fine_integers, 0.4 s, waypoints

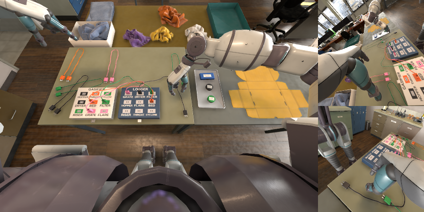R 406 -115 132, -26 -21 -94, -30 95 -13, 18, tips 22 31 153, 23 85 155, 9 54 93. L 560 467 348, 0 0 -100, -26 97 0, 85, tips 22 14 152, 22 -129 153, 8 -54 93. Base. Head 0 69. Camera 92 0 697, 36 0 -93, 0 -100 0
40649,-11510,13191,4042,-28104,2502,1843,2155,3082,15293,2277,8545,15480,882,5385,9279,55993,46749,34786,-4119,31111,46,8539,2151,1386,15183,2183,-12938,15253,828,-5447,9308,0,0,0,-8,11983

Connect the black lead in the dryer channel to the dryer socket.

35802,-16188,16496,1926,-25744,903,1877,2175,3105,15292,2244,8510,15472,879,5363,9213,56002,46765,34791,-4121,31117,57,8531,2146,1365,15190,2259,-12951,15253,841,-5394,9352,-2,-2,-2,-8,11978
